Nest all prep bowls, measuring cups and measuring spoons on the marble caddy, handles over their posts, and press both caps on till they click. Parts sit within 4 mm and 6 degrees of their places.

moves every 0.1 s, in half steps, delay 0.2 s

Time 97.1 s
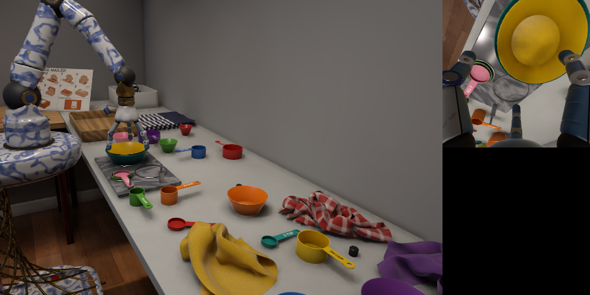C519 R416594542500600500577500564142t500422647i569540646m431540647e360473545

R498500623
R499500624
R499502624502500501500
R500502623e492534559
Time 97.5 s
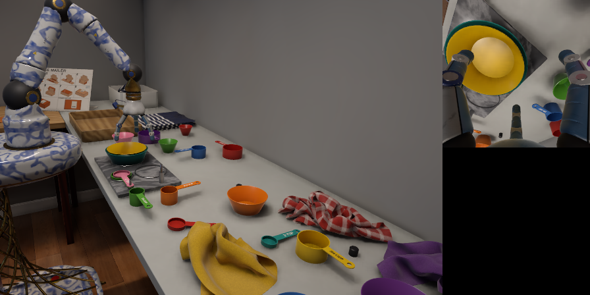C519 R416594569500600500577500564142t500420646i569540647m431540647e357476557

R500500623
R500500623
R500502620
R499502621
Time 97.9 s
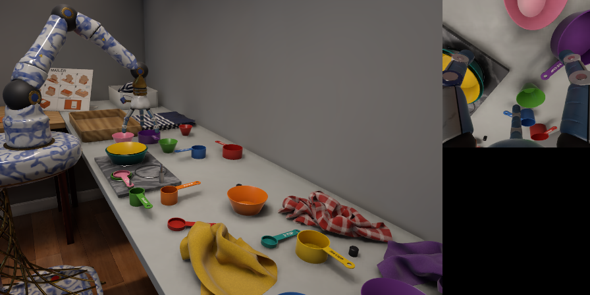C519 R416594597500600499577501564142t500421646i569540647m431540647e355484570

R501502618
R501502599503502499500
R502504576e505544537
R502514544
